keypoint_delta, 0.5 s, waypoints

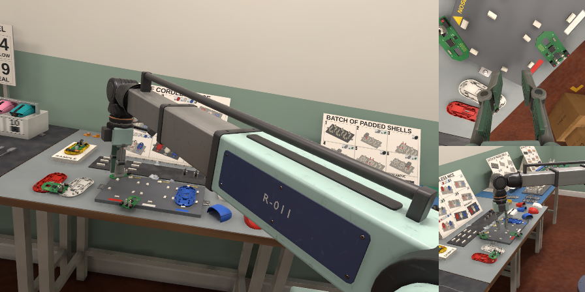R -235 396 794, 0 100 -7, 57 -6 -82, 28. Camera 1275, 5 33 94, 99 -16 0

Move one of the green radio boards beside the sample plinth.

R359515472528500508468499491
